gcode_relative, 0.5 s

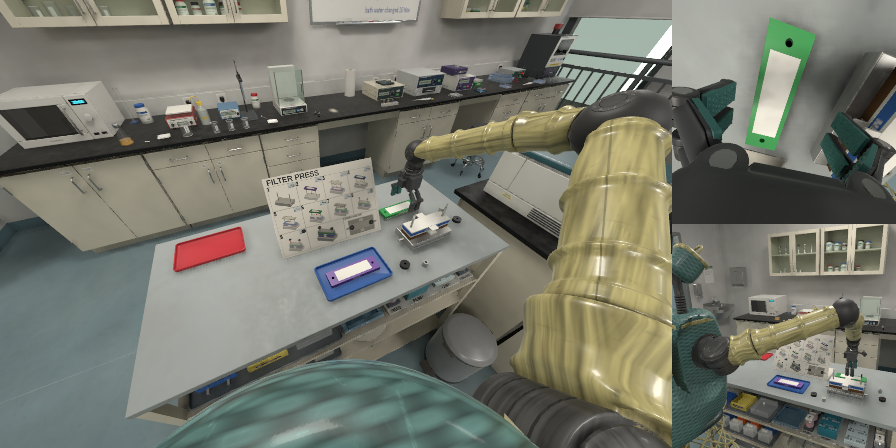R 813 -496 72, 0 0 -100, -98 -20 0, 112. Base. Head -14 44. Camera 131 -21 686, 70 -17 -70, -24 -97 0

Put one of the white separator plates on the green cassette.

G91 G1 X-87.1 Y-17.5 Z66.8 A0.1 B-0.1 C-0.4 S111.9
